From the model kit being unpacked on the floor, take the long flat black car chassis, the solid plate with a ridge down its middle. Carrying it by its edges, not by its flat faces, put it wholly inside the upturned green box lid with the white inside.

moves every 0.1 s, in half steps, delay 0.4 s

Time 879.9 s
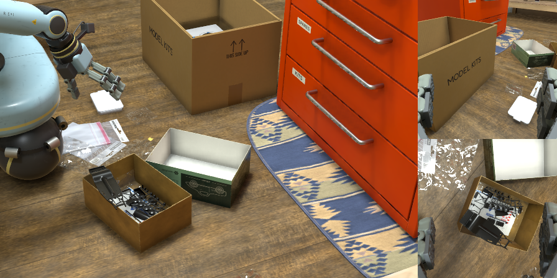C535 R438719601539590518588469462104e362629546 L401716771582507443443501418104e325654756

hold
R497506499 L497506499e500506500
R497522497e503514501 L497522499e498520501
R497536497499500503500e506526499 L497538499499500503500e498534501
R498542501e507532501 L497544499e499540503
R501536502e508528499 L501536502e497538503
R505522502501500497500e507520497 L503520503501500497500e497526503
L505504502
R503498501
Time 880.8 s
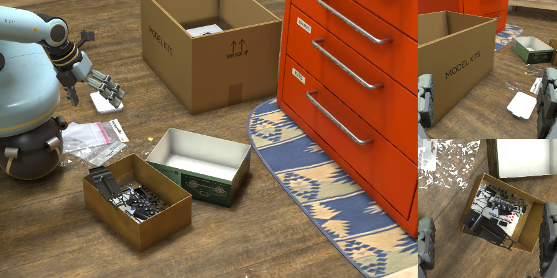C535 R437725601538591518588470463104e362632547 L400722770582507443443500418104e325658757

hold
hold
hold
R500500500491480495500
R500500500481456491500
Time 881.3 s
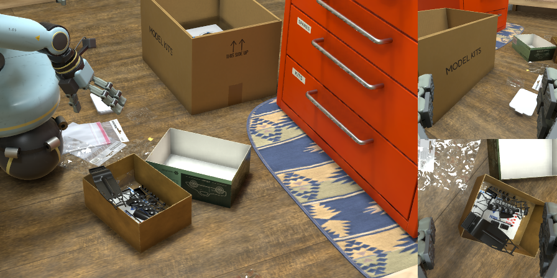C535 R438729601539590518588470463104e364637546 L401726771582507443443501418104e325664757

R500500500472436486500
R500500500467422484500
R498500501461412482500
R500500500459406481500
R500500500458402479500
R500500500458400479500
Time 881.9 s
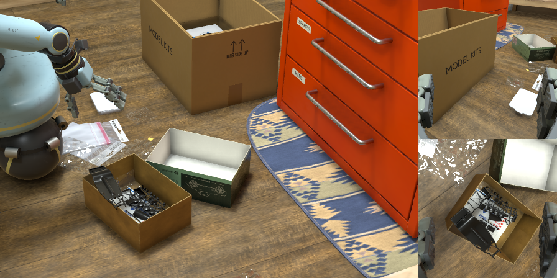C535 R438729601539590518592461494104e363637547 L401726771582507443443501418104e325664757

R500498500458402479500
R500498500458402479500
R500500500456402480500
R499500498456402480500
R500500500458402479500
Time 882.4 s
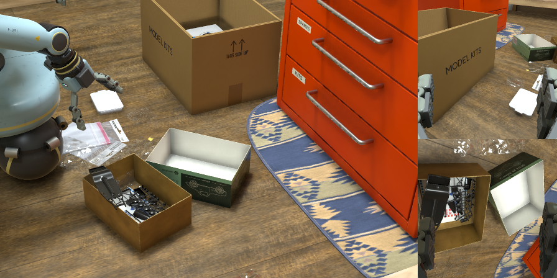C535 R438730601539590518549462579104e363637547 L401726771582507443443501418104e325664757

R500500500458402479500
R500500500458402479500
R500500500458404479500
R500500500461410480500
R500498500464420483500
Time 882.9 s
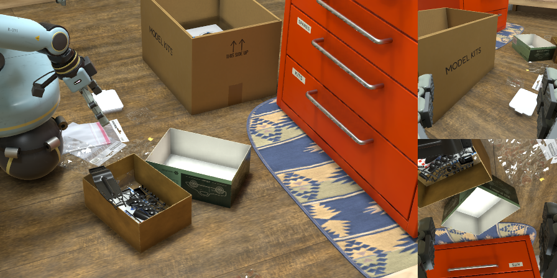C535 R438729601539590518467495594104e363637547 L401726771582507443443501418104e325664757

R500498500470434487500
R500502500476448491500
R499510494476468495500
R500520485471488500500
R500524480466496502500
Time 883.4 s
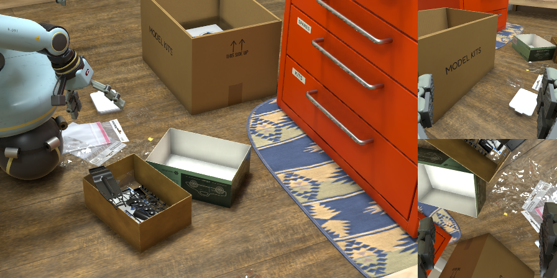C535 R438729601540590518409536521104e363637547 L401726771582507443443501418104e325664757

R502526479465496505500
R502526479465496505500
R501526482464496503500 L500498500
R500524480464496503500
R500524480464496503496
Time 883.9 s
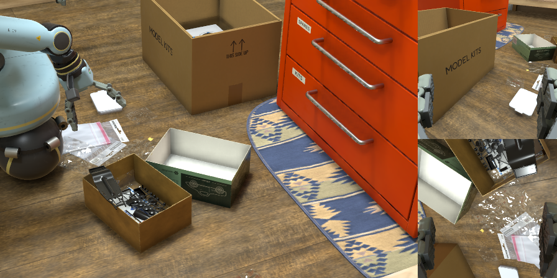C535 R438733599538592504409538485104e359643555 L401726771582507443443501418104e325664757

R500524480466496502500
R500524480466496502495
R501524482464496503500
R501524482464496503497
R500524480464496503500
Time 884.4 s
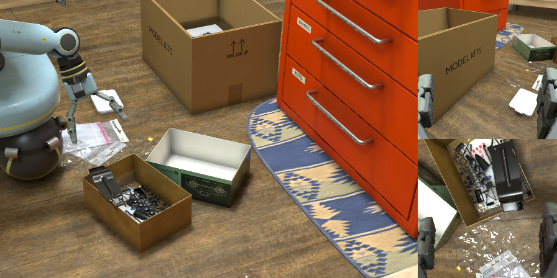C535 R439740593535590475409527470102e355654573 L401726771582507443443501418104e325664757

R500522480466496502496
R502520484468496501500
R502518486472496501500
R500514489479498503500
R501508493486498502500
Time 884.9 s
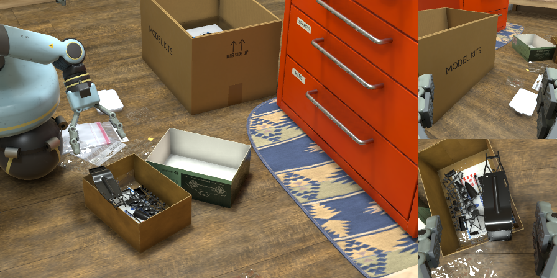C535 R439747587534578448410512459094e356662589 L401726771582507443443501418104e325664757

R501504497491498500500
R499502498497500499500
hold
hold
R499510503510500507500
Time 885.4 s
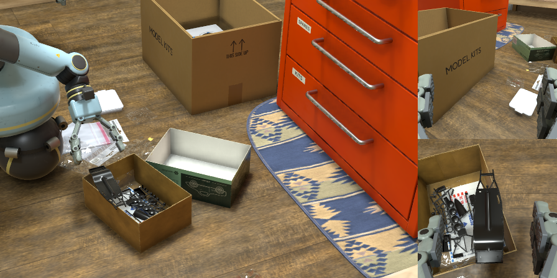C535 R439751584535566433411501455090e361666596 L401726771582507443443501418104e325664757

R498520505521502513500
R498522505527502516500
R498522505530500519500
R498522505533500520500
R498522505533502520500
